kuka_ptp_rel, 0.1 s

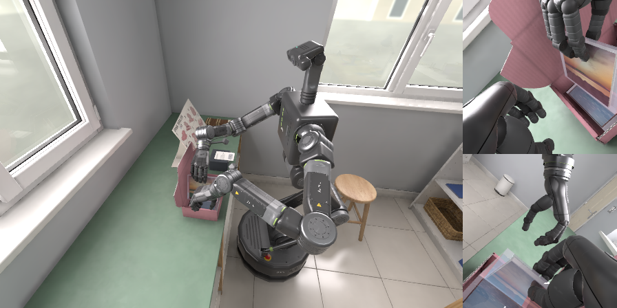R joints 55 5 -52 84 71 -62 -33, 461 163 913, 7 32 -95, 3 95 32, 5, tips 15 33 124, 23 54 125, 5 53 125, -12 51 122, -27 50 109. L joints 41 72 -41 120 63 -61 24, 441 299 901, 0 0 -100, -94 34 0, 31, tips 15 -24 124, 21 -70 126, 4 -70 125, -12 -70 122, -27 -73 109. Torso joints 276. Base. Camera 367 871 1611, -3 -79 -61, -100 2 3

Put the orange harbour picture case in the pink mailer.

R: PTP_REL {A1 0.09, A2 -0.23, A3 -0.09, A4 -0.40, A5 0.00, A6 0.11, A7 -0.14}
R: GRIP(0.0)
L: PTP_REL {A1 -0.04, A2 0.04, A3 0.00, A4 -0.08, A5 0.07, A6 0.10, A7 -0.09}
L: GRIP(31.2)
